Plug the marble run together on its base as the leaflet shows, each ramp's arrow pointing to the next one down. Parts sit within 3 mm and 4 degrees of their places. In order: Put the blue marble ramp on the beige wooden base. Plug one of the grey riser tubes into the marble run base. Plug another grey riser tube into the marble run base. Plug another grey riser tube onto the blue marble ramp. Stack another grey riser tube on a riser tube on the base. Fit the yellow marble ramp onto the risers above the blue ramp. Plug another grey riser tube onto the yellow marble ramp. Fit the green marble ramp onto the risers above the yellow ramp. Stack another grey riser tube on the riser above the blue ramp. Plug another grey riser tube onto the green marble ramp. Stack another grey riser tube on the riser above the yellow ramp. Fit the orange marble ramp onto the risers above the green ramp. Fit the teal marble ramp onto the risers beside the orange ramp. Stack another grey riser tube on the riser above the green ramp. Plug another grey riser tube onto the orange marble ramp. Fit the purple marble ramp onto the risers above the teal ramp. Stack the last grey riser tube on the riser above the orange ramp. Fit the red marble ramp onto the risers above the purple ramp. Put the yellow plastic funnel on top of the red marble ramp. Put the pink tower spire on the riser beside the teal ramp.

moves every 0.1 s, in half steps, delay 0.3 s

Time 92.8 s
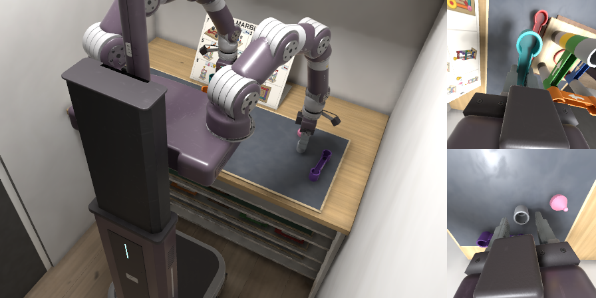C546 R591763522500600500527500596056e567643500 L515735565501600501464501407020e481623536

L464446418498506501500
L461462412496506502500
L461474408496506502500
L462484409498504501500
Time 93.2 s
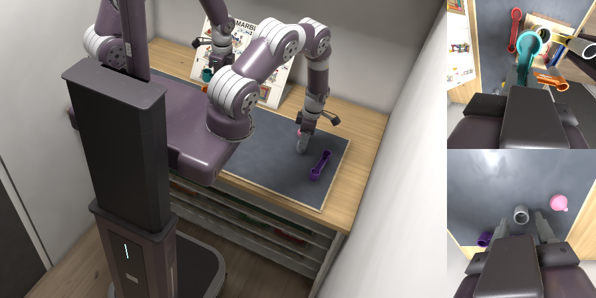C546 R591763522500600500527500596056e567643501 L510722552501600501461502408020e475606524

L464492418498504501500
L471498436498504501500
L481500456
L488500477498502501500
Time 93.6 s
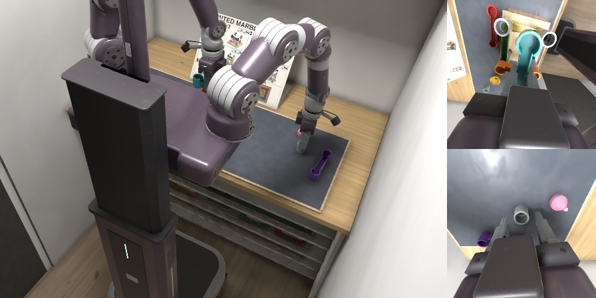C546 R591763522500600500527500596056e567643501 L501714530501600501457501410020e468597512

hold
hold
hold
hold
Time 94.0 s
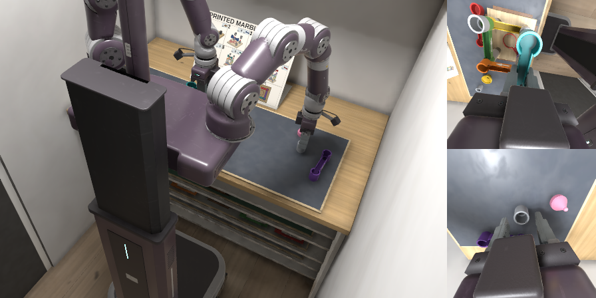C546 R591763522500600500527500596056e567643501 L497714520500600501456501410020e466595507

hold
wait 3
R497506499 L497520499
R496516497 L496542502
R496524497 L496548502
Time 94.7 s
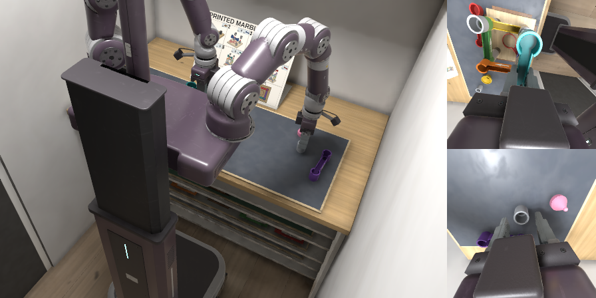C546 R591763522500600500527500596056e567643501 L497714520500600500455500411020e466595507

R497524499 L498544501
R497518499 L497532499
R497510499502502499460 L497520499
R497504499502502499460 L496516497
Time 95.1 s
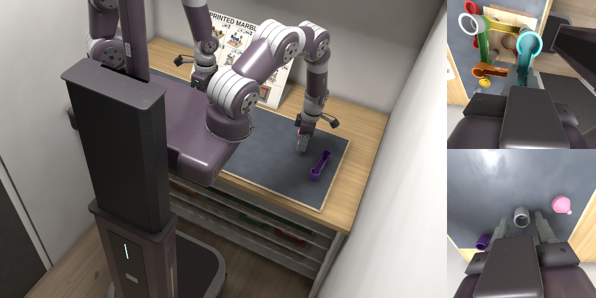C546 R590766522500600500527500596056e568646501 L497722521500600500455500411020e471600509

R497500499500500500460 L496512497
R497498499500500500490 L497506499
R497498499500500500490
R498498501500500500490 L497504499500498500500
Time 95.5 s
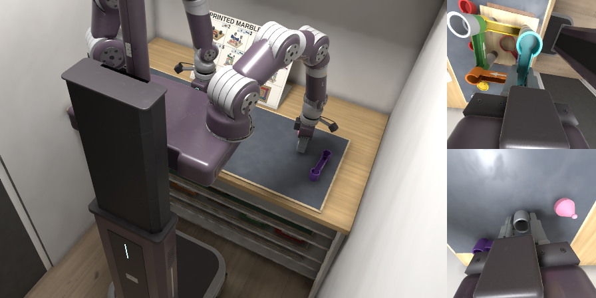C546 R590770522500600500528500596033e568649501 L497728521500600500455500411020e475605511

hold
hold
hold
R497468499 L497502499500500500521
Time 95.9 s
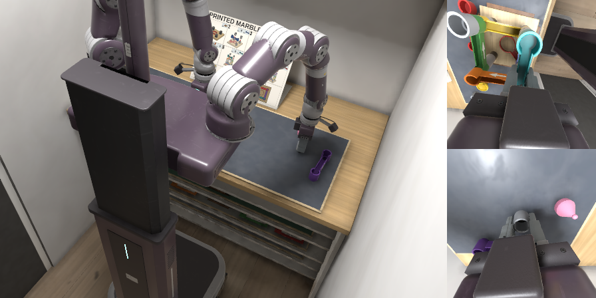C546 R590770522500600500528500596033e568649501 L497728520500600500456500410020e475605511

R494438501
R469426504 L497498499
R443422510498504501500 L496488497500500500515
R425428515498506501500 L495464498
R412434517498504501500 L493442504502498499500
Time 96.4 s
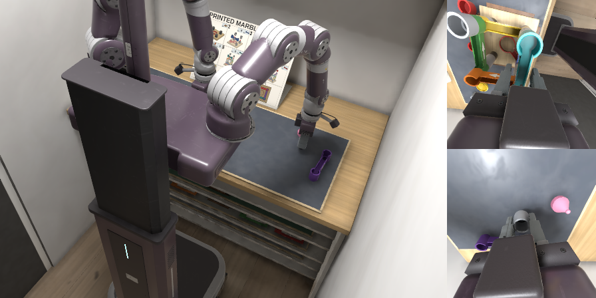C546 R590763522500600501528499596033e567643501 L497729521500600500455500410041e475606511

R410438517498504501500 L476438523500492500500
R410440517501506502500 L452448544500486500500e436468511
R411440519501506502500 L437468562500478500500e441482520
R410438520499506503500e463470498 L425488575500474500500e455490536
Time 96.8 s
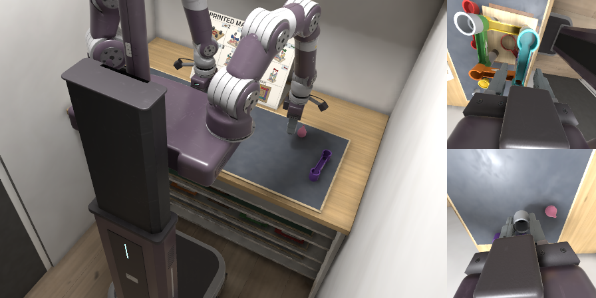C546 R575748526501600500531500595033e556627503 L497721521501600500456501410056e471600509

R410438520499506503500 L420498577501474502500
R411440519498506501500 L422502577501474502500
R412440517498506501500 L422506577501474502500
R412440517499506503500 L422514577504472503500
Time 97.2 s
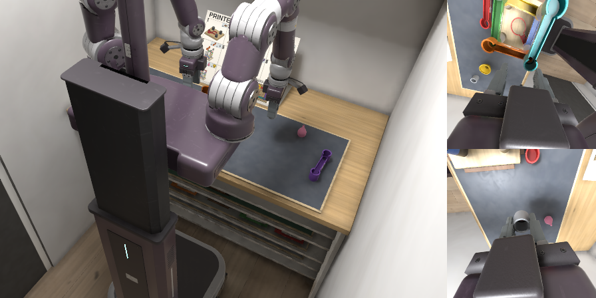C546 R559736530501600501535499594033e542614503 L486714531501600500467500405056e458595514

R414442516499506503500 L424524576504472503500
R423446516 L427534574502472504500
R441458511499504503500 L430544570502472504500
R459472507 L431552568504474503500
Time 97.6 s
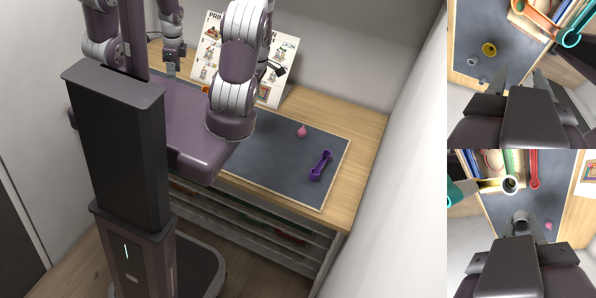C546 R537721535501600500539499592033e527604500 L467716551502600499490499401056e450596525

R479486503 L434556566504474503500
L434558566503472501500
L435558563503474501500
R500498496 L434558564504474503500
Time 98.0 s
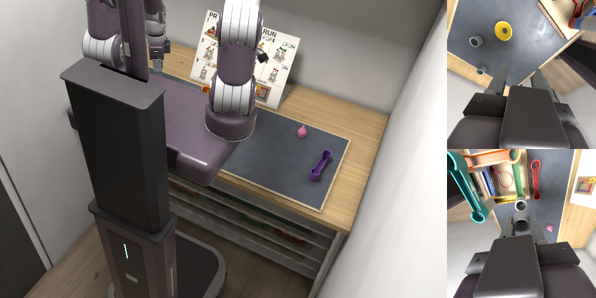C546 R524712538500600500542500591033e520599497 L452726567501600499510499401056e444605539

L434558564502474504500
L434558564501472502500
L434558566503472501500
L436558565503474501500
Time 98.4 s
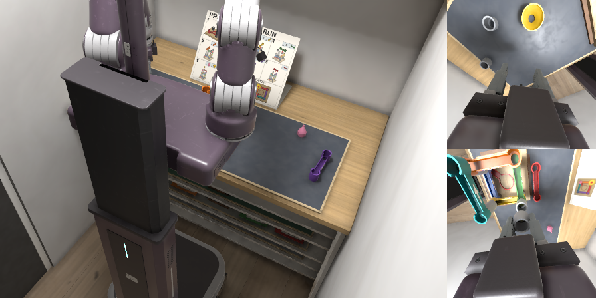C546 R523712538500600500542500591033e519598497 L438739581501600499530499405056e435618552

L439554561503476501500
L443552555504476503500
L462544537504480503500
L482534518503486501500
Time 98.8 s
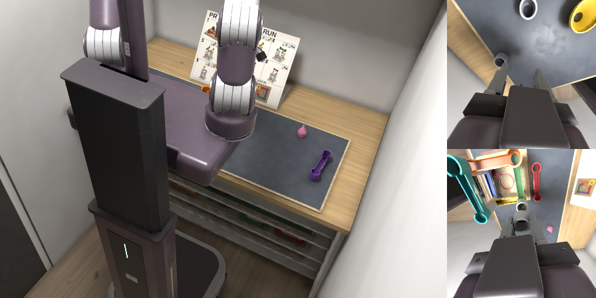C546 R523712538500600500542500591033e519598497 L423752596501600499548498413056e426634561

L492520506
hold
hold
hold
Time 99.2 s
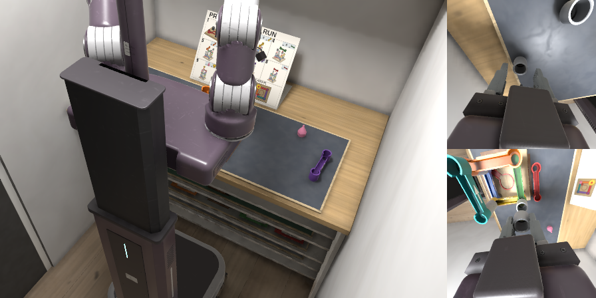C546 R523712538500600500542500591033e519598497 L415763605501600499561499421056e421648565

hold
hold
hold
hold
hold
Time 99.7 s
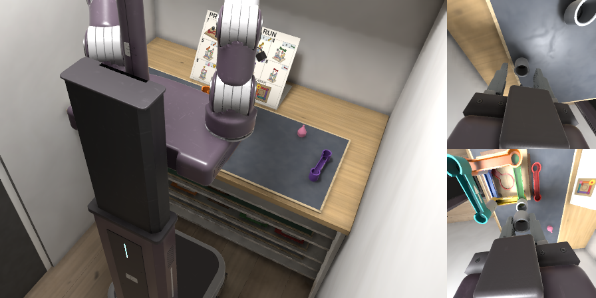C546 R523712538500600500542500591033e519598497 L414764605501600500561500421056e420649565

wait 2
R504500496 L504496498
L505496497
hold
L501498497
hold
R501500497
R501518497 L500506496
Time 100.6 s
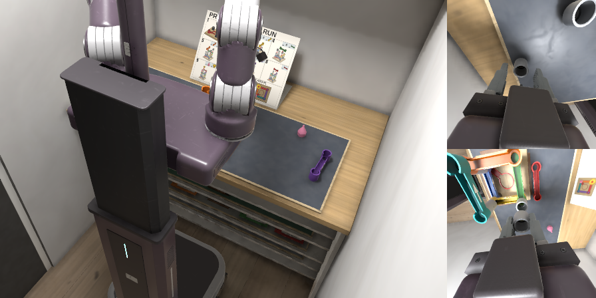C546 R523712538500600500542500591033e519598497 L415763605501600500561500421056e421649565

R501538497 L499514494
R502546499 L498520496501500502500
R502544499 L499522498
R501532497 L501518497
R501522497 L500512496500500500460
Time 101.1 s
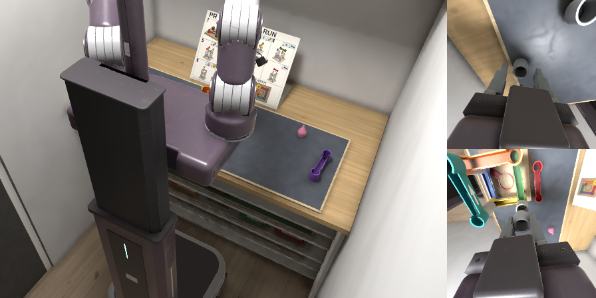C546 R523718538500600499542501591033e520601500 L414766604501600500561500421056e420650565

R501516497 L501504497500500500460
R500512496 L501500497500500500465
L501498497
R500504496
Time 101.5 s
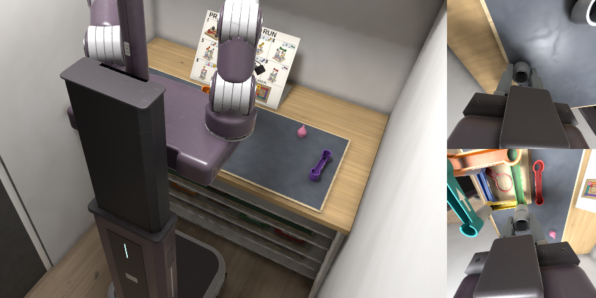C546 R523724538500600499542501591033e520606504 L414770604500600500561500421036e420654566

hold
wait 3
R501504497500500500520 L501468497
R501502497 L506438495
R501498497 L530426479
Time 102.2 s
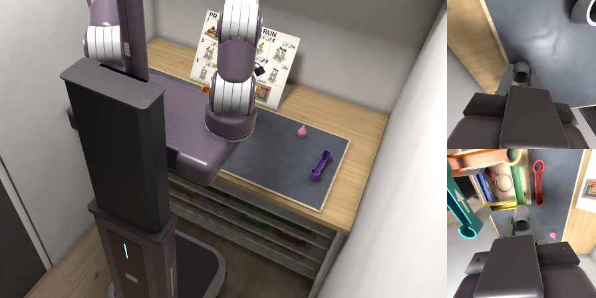C546 R523726538500600500542500591033e520607504 L414770604500600500561500421033e421655566

R502490495 L557428461
R505468493500502500500 L574438450500498500500
R514454488500508500500 L582448444
R544482476500526500500 L583452443497498499500
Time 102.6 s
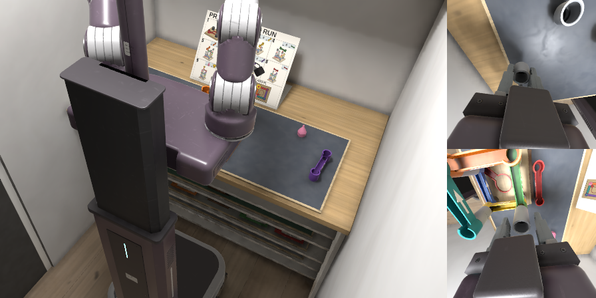C546 R523726538500600500542500591053e520608505 L419758602500600501561501421033e422644564

R574522461500544500500 L583452443
R588542457500552500500 L584452445
R589546454500552500495 L586452444499498498500
R591546453502552499500 L585452442
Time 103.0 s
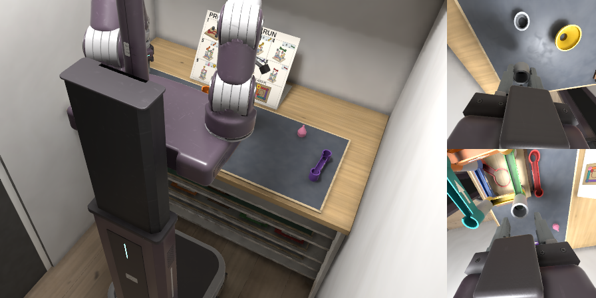C546 R530721535500600500554500584053e523603500 L436746590499600501562501422033e434629558

R590546451501552497500 L583452441497498499500
R589544454499554498500 L583452443
R587544455499552498500 L583452446
R589546454501552497500 L583452446499498498500
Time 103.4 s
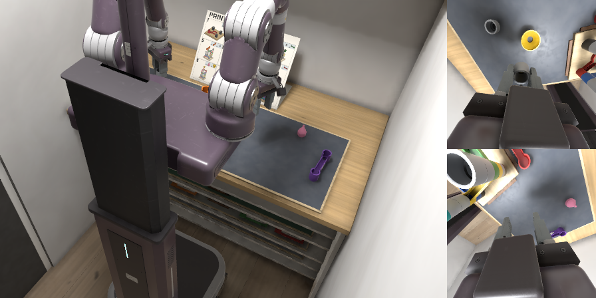C546 R550732525499600500583501556048e537609500 L455736578499600501563501423033e446617550

R589546454501552497500 L583454443
R589546454498552496500 L583454443
R589546454498554496500 L582452444
R589546454499552498500 L579454448496498497500
